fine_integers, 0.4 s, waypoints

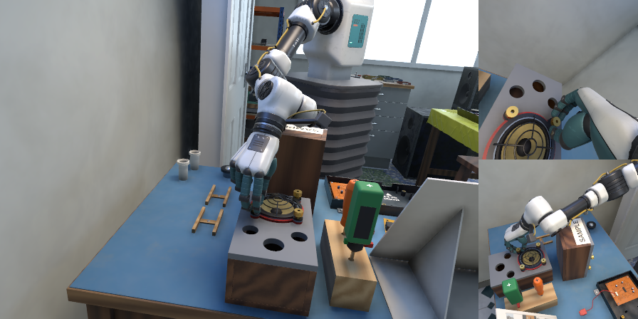R 429 -689 139, -1 0 -100, 49 -87 0, 16, tips 15 33 124, 24 64 125, 6 63 125, -10 40 61, -22 39 55. Base. Camera 878 -1057 456, -76 54 -36, 55 83 7
42915,-68944,13944,-30379,-7982,82,1570,1522,3278,12350,2437,6359,12542,624,6339,12492,-953,3978,6132,-2159,3907,5526,0,0,0

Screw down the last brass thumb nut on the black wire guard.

42850,-68977,13922,-26234,-17177,-31,1798,1521,2998,12454,2339,6407,12533,650,6384,12490,-953,3978,6532,-2148,3879,5973,3,-1,0
